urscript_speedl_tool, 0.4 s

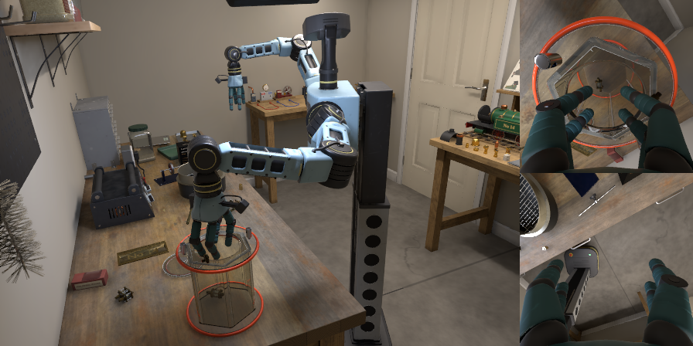R -123 342 1679, 1 100 0, 10 0 100, 112, tips 19 -66 131, 19 66 131, -19 66 131, -19 -66 131. L -130 464 712, 0 100 0, -41 0 -91, 36, tips 19 27 131, 19 -26 131, -19 -26 131, -19 26 132. Base. Camera 642, -2 38 93, 100 6 0

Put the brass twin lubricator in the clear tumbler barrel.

speedl(in_tool([0.000, 0.000, 0.000, 0.00, 0.00, 0.00]), a=5) # right
rq_move(0) # right
set_thumb([0.000, 0.000, 0.000]) # right
set_index([0.000, 0.000, 0.000]) # right
set_middle([0.000, 0.000, 0.000]) # right
set_ring([0.000, 0.000, 0.000]) # right
speedl(in_tool([-0.125, 0.038, -0.124, -0.18, -0.13, -0.46]), a=5) # left
rq_move(144) # left
set_thumb([0.000, 0.005, 0.000]) # left
set_index([0.000, -0.005, 0.000]) # left
set_middle([0.000, -0.005, 0.000]) # left
set_ring([0.000, 0.005, 0.000]) # left
set_base([0.000, 0.000, 0.000])
